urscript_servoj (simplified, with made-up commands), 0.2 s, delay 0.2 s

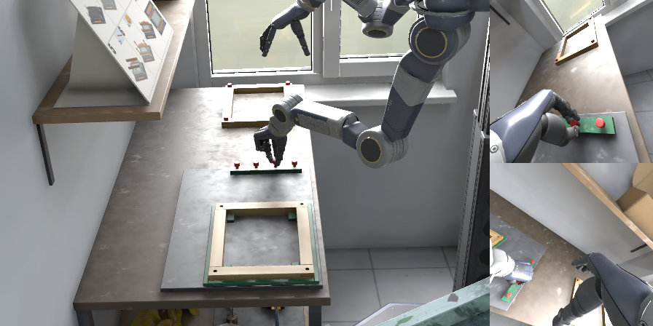R joints 64 54 -68 126 42 -98 37, 432 -232 338, 0 0 -100, 100 0 0, 96, tips 15 -12 123, 21 106 124, 4 106 125, -13 107 122, -28 104 102. L joints -25 25 -17 62 20 -51 -21, 459 -130 53, -1 0 -100, -55 83 1, 7, tips 14 -34 124, 25 -54 126, 6 -57 125, -10 -40 62, -21 -39 56. Torso joints 725. Base. Camera 285 1625 1049, 13 -86 -50, -99 -12 -5
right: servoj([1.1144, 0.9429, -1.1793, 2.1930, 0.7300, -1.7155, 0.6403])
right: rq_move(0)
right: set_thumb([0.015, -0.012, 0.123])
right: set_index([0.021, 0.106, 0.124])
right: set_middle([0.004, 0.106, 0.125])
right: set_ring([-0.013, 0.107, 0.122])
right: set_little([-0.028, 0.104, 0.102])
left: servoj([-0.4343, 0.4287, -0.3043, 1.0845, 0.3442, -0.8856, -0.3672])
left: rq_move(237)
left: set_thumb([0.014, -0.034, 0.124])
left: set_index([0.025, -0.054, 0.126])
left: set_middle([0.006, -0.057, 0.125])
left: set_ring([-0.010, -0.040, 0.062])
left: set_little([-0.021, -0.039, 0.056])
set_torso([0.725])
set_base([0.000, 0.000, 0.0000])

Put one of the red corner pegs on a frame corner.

right: servoj([1.1138, 0.9433, -1.1792, 2.1947, 0.7298, -1.7169, 0.6419])
left: servoj([-0.3805, 0.3670, -0.2960, 1.2900, 0.3270, -1.0345, -0.3735])
left: rq_move(255)
left: set_thumb([0.017, -0.047, 0.120])
left: set_index([0.022, -0.045, 0.124])
left: set_middle([0.006, -0.050, 0.122])
left: set_ring([-0.010, -0.040, 0.058])
left: set_little([-0.021, -0.039, 0.053])
set_base([0.000, 0.000, 0.0002])
